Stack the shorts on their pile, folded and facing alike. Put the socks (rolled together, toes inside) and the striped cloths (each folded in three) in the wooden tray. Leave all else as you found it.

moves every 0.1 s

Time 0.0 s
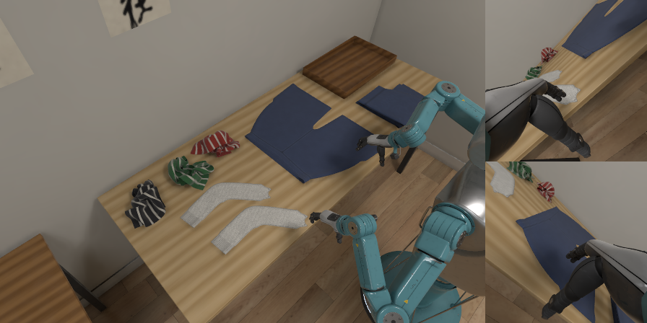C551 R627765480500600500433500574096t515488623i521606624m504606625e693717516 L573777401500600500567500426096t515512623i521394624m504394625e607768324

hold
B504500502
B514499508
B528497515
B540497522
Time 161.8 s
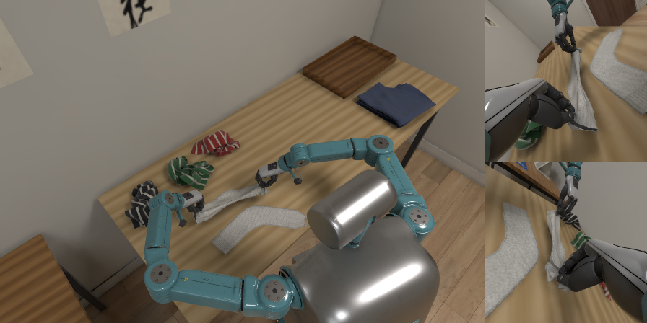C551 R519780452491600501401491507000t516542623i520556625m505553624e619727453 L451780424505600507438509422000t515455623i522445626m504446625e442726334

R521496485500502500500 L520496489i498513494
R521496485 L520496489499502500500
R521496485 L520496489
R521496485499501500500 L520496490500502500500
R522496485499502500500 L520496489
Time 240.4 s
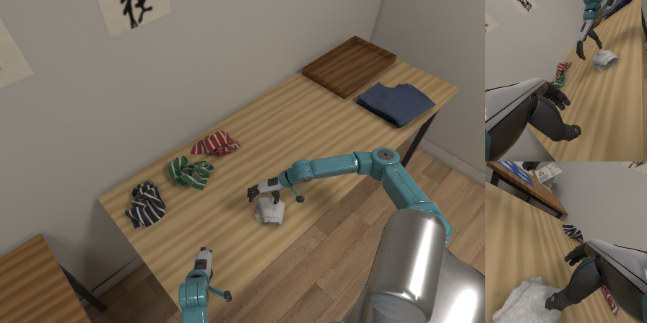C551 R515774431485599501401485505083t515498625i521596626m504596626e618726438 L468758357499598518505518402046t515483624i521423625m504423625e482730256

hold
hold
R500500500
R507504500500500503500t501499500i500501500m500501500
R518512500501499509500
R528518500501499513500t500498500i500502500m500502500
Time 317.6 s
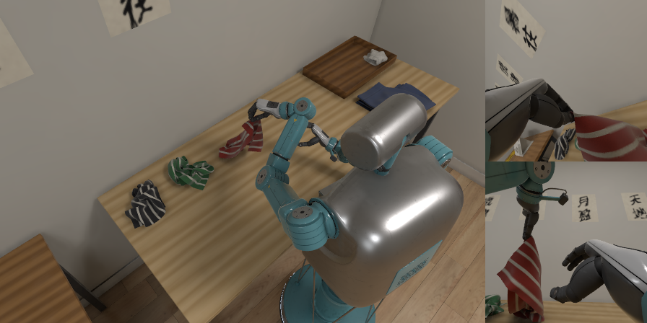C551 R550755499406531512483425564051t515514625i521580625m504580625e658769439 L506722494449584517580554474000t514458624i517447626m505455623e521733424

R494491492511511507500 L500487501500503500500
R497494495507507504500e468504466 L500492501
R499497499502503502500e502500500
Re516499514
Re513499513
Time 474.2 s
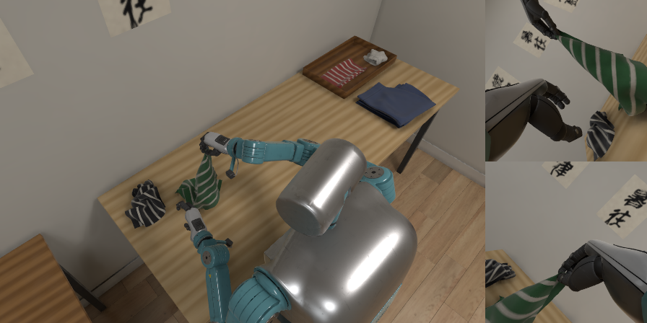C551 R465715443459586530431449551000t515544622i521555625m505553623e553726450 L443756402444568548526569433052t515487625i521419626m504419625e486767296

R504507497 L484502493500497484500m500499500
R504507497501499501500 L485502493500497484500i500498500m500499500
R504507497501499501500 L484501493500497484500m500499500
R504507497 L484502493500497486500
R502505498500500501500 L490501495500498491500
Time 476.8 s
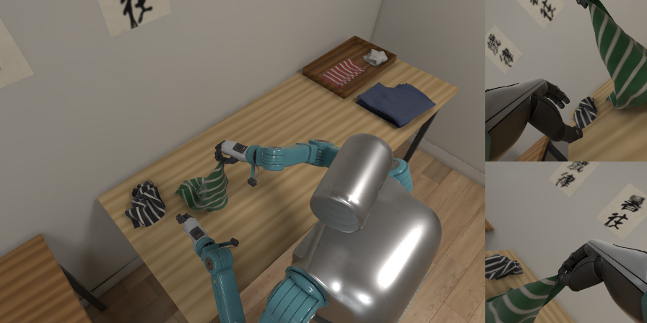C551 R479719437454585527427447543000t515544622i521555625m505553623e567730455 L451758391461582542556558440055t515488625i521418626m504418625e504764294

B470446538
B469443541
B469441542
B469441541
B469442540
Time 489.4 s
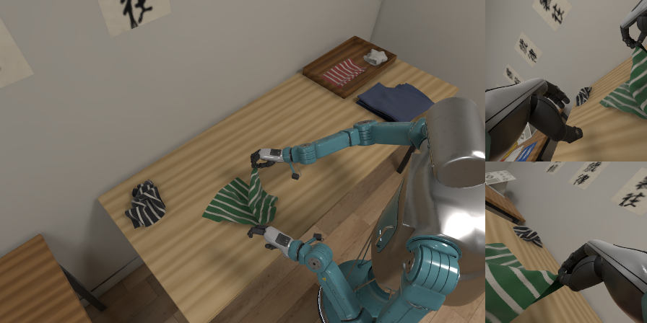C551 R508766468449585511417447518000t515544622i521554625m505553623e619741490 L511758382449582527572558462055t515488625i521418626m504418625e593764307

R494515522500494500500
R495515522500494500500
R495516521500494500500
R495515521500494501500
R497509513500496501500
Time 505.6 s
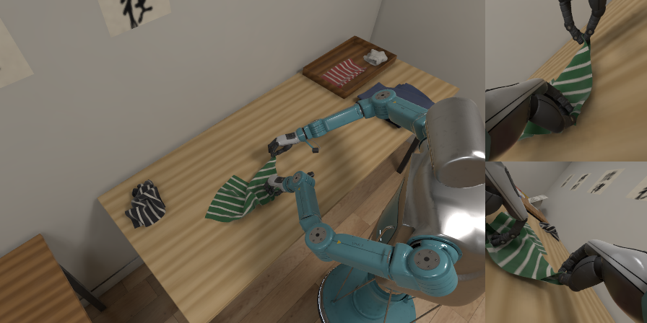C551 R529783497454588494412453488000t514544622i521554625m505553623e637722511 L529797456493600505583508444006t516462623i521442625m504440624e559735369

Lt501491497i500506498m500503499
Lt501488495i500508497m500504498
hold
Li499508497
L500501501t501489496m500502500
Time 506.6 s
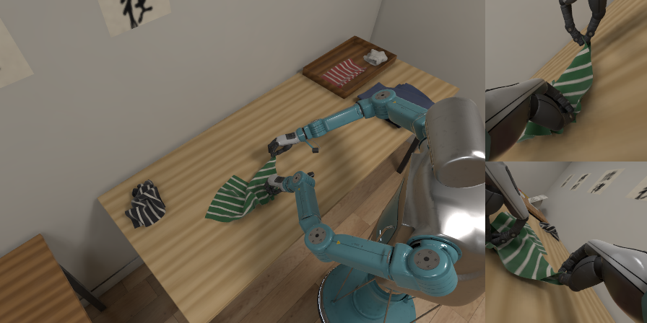C551 R529783497454588494412453488000t514544622i521554625m505553623e637722511 L528797457492600505582510444000t516457622i521444624m504445623e558735368

L500489500502503502500m500503499
L500489499502503502500
L500490499501503502500
L500493500e494495496
L500497500500501501500e496496498
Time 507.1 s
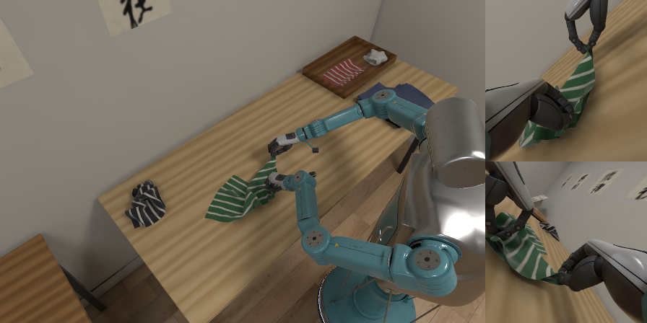C551 R529783497454588494412453488000t514544622i521554625m505553623e637722511 L528791457489599508579514440000t516458622i521444625m504446623e555734365

hold
hold
hold
hold
R499491498500502500500 L493488497502500501500
R497482495500505500500 L485475493503499503500
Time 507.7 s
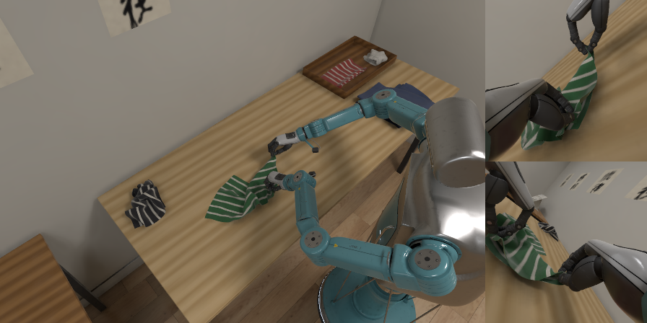C551 R529781497454588495412453489000t514544622i521554625m505553623e637722511 L526788456488599510578516440000t516458622i521444625m504446623e554733364

R497478495500506499500 L481469490503498504500
R497479495500506499500 L482469491503498505500
R496478496500506500500 L482469491503499505500
R496478495500506499500 L481469491504499504500e487486486
R493470493500507499500 L480465489504498504500
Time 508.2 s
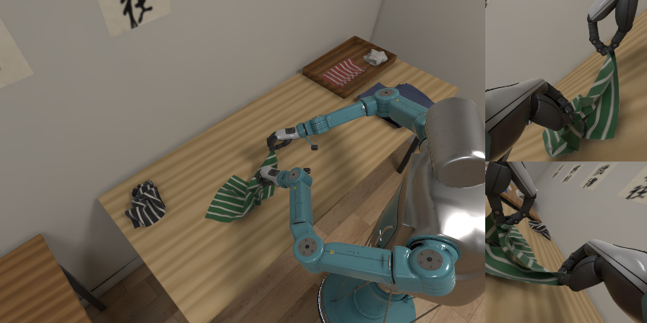C551 R527769494455589500411455500000t514544622i521554625m505553623e639721512 L516771451479597516578526443000t516458622i521444625m504446623e547728356

R489463490500506498500 L480461488503498504500
R487461488500506498500e485483501 L480458488503499504500
R487460489500506498500 L478457488503499505500
R487460489500506498500 L479458488503499505500t502487495
R487460489500506498500 L479458488503499504500e489480487
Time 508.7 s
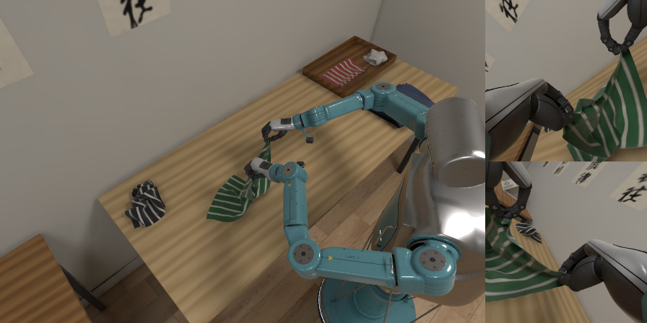C551 R520748488458591505410458510000t515544622i521554625m505554624e631713512 L505749444471593520577536447000t516458622i521444625m504446623e541719348

R486460489500506499500 L479457488503499504500e490478488
R486459489500505499500 L479458488502499504500e492479489
R485457490500504500500 L480457489502499503500i500512496e494479491
R483457491 L480456489502499502500t502486494e494478492
R481456491500502502500 L479455489501499502500e495477493
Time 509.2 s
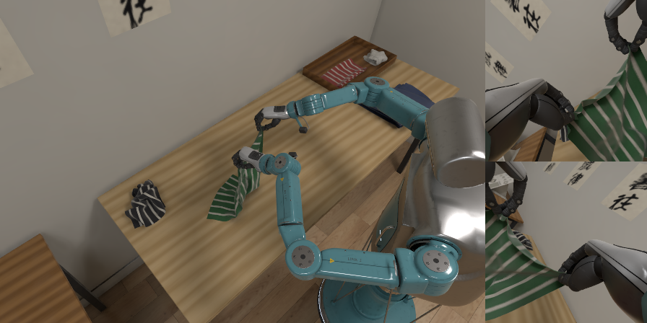C551 R512726483459591507411458516000t515544622i521554625m505554624e620704509 L494726438465591523576542450000t516457622i522444625m504447623e537708343

R481455490 L479455489501499502500m500502499e496477495
R481454490501501502500 L480455489m500502500e498477495
R482455490501502502500 L481455490501500502500i498512495e499478496
R482455490501502503500 L480455490501500502500t502488495e499476499
R481456490 L480456490501499502500e500476500
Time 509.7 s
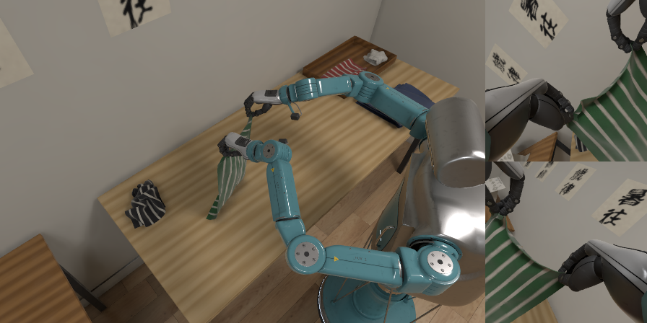C551 R502702478456589510413455518000t515544622i521554625m505554624e609693501 L483702432462589524575545451000t514456622i521444625m504448623e536695341

R481455491500501502500 L480455490502499502500i499513495
R483458491500502502500 L482458490
R490474494 L489474493
R496490498 L496490498500500501500t503487495
hold
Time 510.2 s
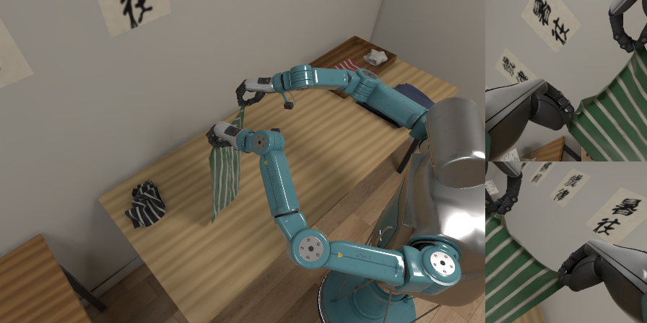C551 R497688475455589510414454520000t515544622i521555625m505554624e601684493 L477688429461588525574547452000t515455622i522444625m504448623e537687342

L500500501
hold
hold
hold
hold
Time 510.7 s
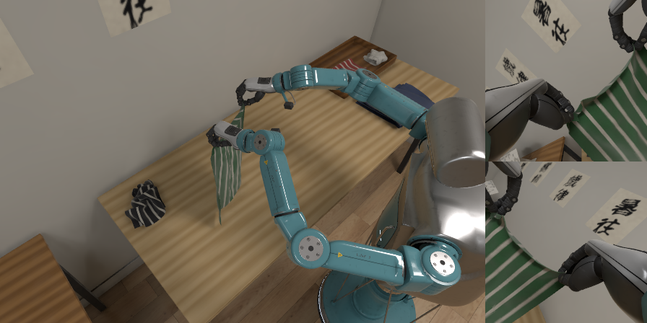C551 R497688475455588511414453520000t515544622i521555625m505554624e601685494 L477688429460588525574547452000t515455622i522444625m504448623e537687342

hold
hold
hold
hold
hold
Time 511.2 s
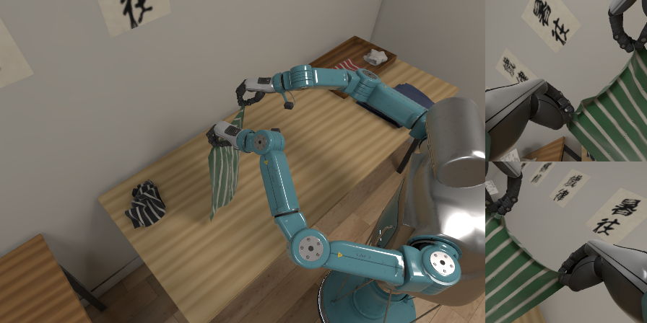C551 R497688475454588510414453520000t515544622i521555625m505554624e601685494 L477688429460588525574547452000t515455622i522444625m504448623e536687342

hold
hold
hold
hold
hold
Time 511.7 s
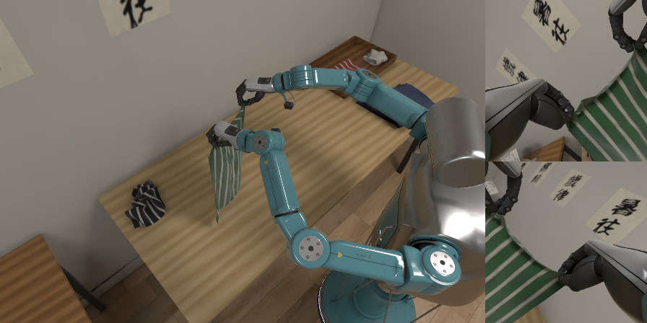C551 R497688475454588510414453520000t515544622i521554625m505554624e601685494 L477688429460588525574547452000t515455622i522444625m504448623e537687342

hold
hold
hold
hold
hold
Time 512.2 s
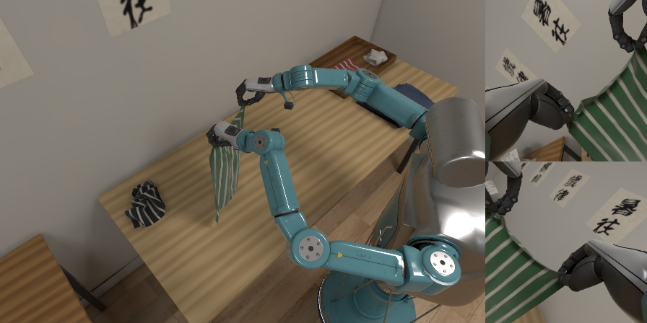C551 R497688475454588510414453520000t515544622i521554625m505554624e601685494 L477688429460588525574547452000t515455622i522444625m504448623e537687342

hold
hold
hold
hold
hold
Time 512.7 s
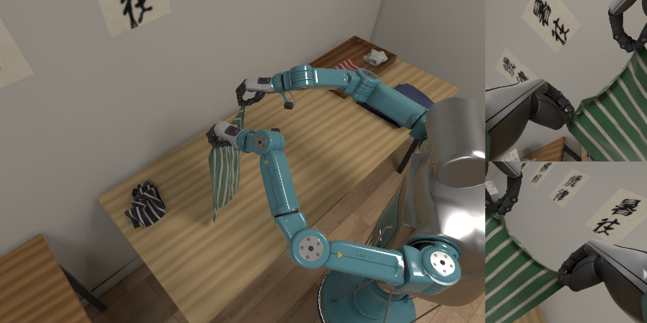C551 R497688475454588510414453520000t515544622i521554625m505554624e601685494 L477688429460588525574547452000t515455622i522444625m504448623e536687342

hold
hold
hold
hold
hold
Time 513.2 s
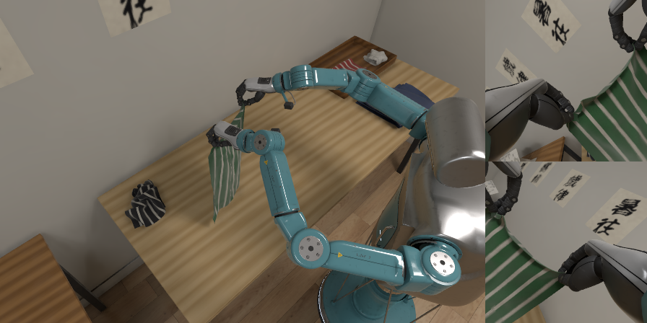C551 R497688475454588510414453520000t515544622i521554625m505554624e601685494 L477688429460588525574547452000t515455622i522444625m504448623e536687342

hold
hold
hold
hold
hold
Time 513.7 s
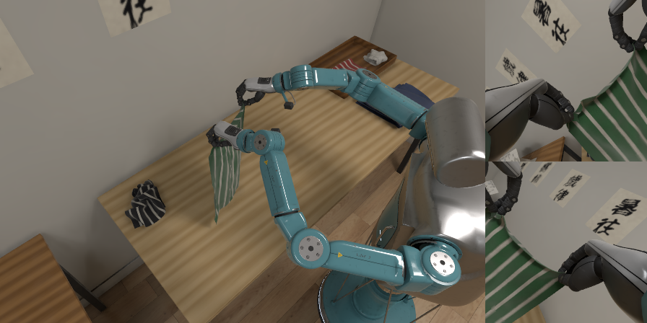C551 R497688475454588510414453520000t515544622i521554625m505554624e601685494 L477688429460588525574547452000t515455622i522444625m504448623e536687342

hold
hold
hold
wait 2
B500500499
B500500492
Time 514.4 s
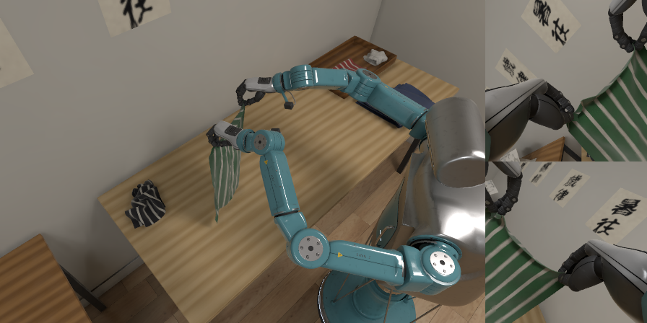C551 R497688475455588511414453520000t515544622i521555625m505554624e602685494 L478688430460588526574547452000t515455622i522444625m504448623e536687342

B499500478
B499499462
B498498449
B498498439
B498498433
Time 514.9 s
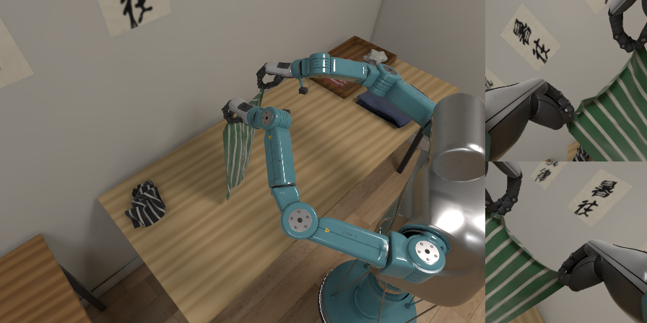C551 R517688501457588519419453535000t515544622i521555625m505554624e620685500 L490688460466588532564547439000t515455622i522444625m504448623e533687360

B497498431
B497498433
B498498439
B498498448
B499499460
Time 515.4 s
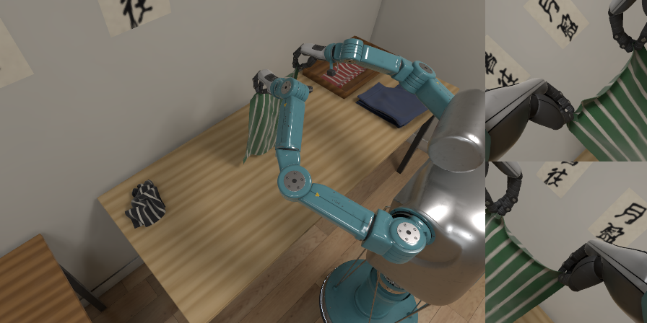C551 R550688529462588528429453553000t515544622i521555625m505553624e652685504 L514688495474588539549547426000t515455622i522444625m504448623e533687389

B499500474
hold
hold
hold
hold
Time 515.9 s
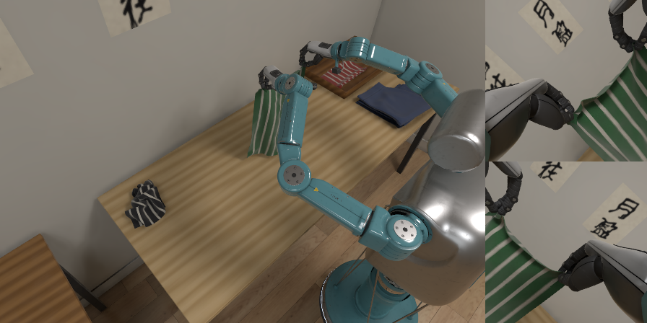C551 R554688531463588529431453555000t515544622i521555625m505553624e657685503 L517688498475588540546547425000t515455622i522444625m504448623e533687394

hold
hold
hold
hold
hold
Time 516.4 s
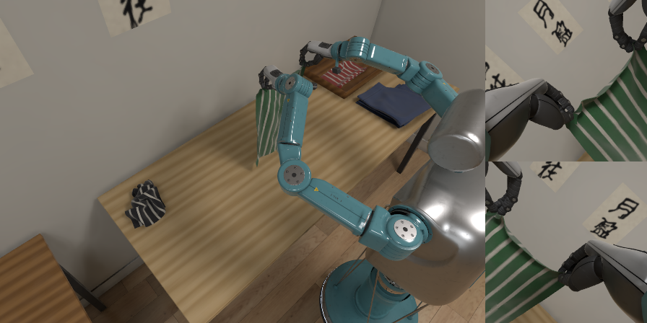C551 R555688531463588529431453555000t515544622i521555625m505553624e657685503 L518688499475588540546547425000t515455622i522444625m504448623e533687394

hold
hold
hold
hold
hold
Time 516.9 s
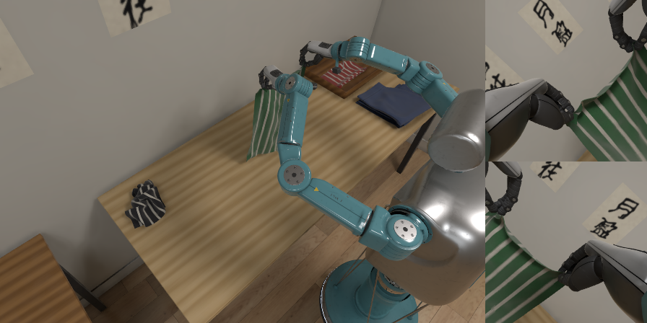C551 R555688531463588529431453555000t515544622i521555625m505553624e657685503 L518688499475588540546547425000t515455622i522444625m504448623e533687394

hold
hold
hold
hold
hold
